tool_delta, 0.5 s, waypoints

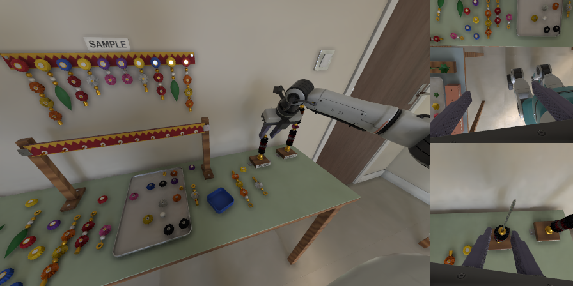R 239 334 571, -5 86 50, 99 0 10, 41. L -323 133 -32, 0 100 0, 90 0 43, 128. Head -26 33. Camera 511, 0 55 83, 100 0 0

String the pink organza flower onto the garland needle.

R446423469499500500500 L500500500500500500500 E501500
